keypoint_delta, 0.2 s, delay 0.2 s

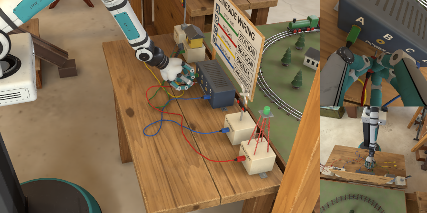R 119 948 1267, 71 69 11, -7 23 -97, 7, tips 0 -11 139, 6 -3 136, 6 7 138, -3 13 140, -12 -10 141. Base. Camera 997, 0 65 76, 100 0 0

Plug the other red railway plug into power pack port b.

R504500499501500498502498507t500513491i484506487m486482483r511476480l524516478 B500500500
